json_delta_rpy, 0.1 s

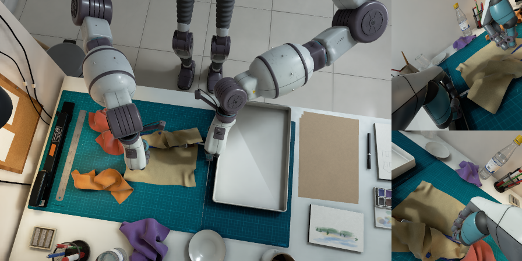R 721 -124 36, -37 0 -93, 93 -1 -37, 0, tips 20 52 153, 31 66 154, 5 64 154. L 671 113 16, 0 1 -100, -100 4 0, 0, tips 24 -48 133, 27 -67 135, 9 -55 79. Base. Camera 924 78 1038, -29 -3 -96, -14 99 1

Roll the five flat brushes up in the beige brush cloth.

{"right": {"position": {"x": 0.0, "y": 0.0, "z": 4.1}}, "left": {"position": {"x": 1.0, "y": 0.3, "z": 3.0}}}
